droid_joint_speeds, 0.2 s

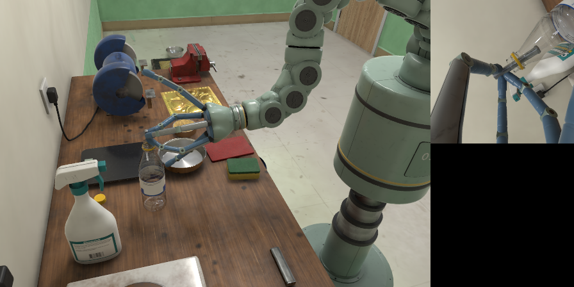R joints 79 22 24 28 -29 -26 -109, -1 -720 231, -4 -99 -12, 100 -4 -1, 4, tips 0 -10 190, 136 -44 166, 5 6 190, -5 6 190, -136 -44 167. Torso joints 226. Camera 640 -750 684, -77 23 -60, 26 96 3

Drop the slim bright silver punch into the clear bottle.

[0.00, 0.00, 0.00, 0.00, 0.00, 0.00, 0.00, 0.97, 0.000, -0.134, 0.086, 0.000, 0.000, 0.000, 0.070, 0.095, 0.067, -0.070, 0.095, 0.067, 0.000, 0.000, 0.000, 0.000]
